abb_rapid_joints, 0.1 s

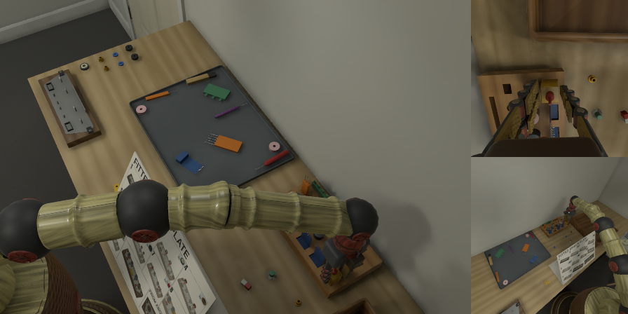R joints 8 65 4 40 0 71 65, 861 -117 76, 0 0 -100, -96 -29 0, 38. Torso joints 186. Base. Camera 532 -506 1196, 12 57 -81, 98 -22 -1
MoveAbsJ [8.2,65.1,3.8,39.7,0.3,71.1,64.9], vmax, fine, tool0;
g_MoveTo 38.1;
Set_torso [186.5];
Set_base [0.0,0.0,0.0];

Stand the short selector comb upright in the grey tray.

MoveAbsJ [7.8,62.2,3.0,40.5,0.2,73.6,63.3], vmax, fine, tool0;
g_MoveTo 78.1;
Set_base [0.0,-0.1,0.0];
